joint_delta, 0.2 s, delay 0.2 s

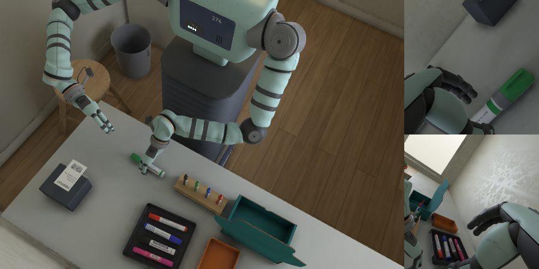R joints 39 58 -37 102 129 -50 -28, 471 -126 255, 0 53 -85, 40 77 49, 54, tips 12 6 105, 18 73 106, 3 72 105. L joints 38 16 -61 91 31 -94 98, 446 2 35, 0 0 -100, -100 2 0, 42, tips 13 -11 105, 18 -66 105, 4 -66 105. Torso joints 302. Base. Camera 799 304 1181, -44 -15 -89, -49 87 9

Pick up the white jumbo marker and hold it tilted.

Rt501500500i500500500m500500500 L498497486472479540493491t500493499i500506500m500504499 B500500500
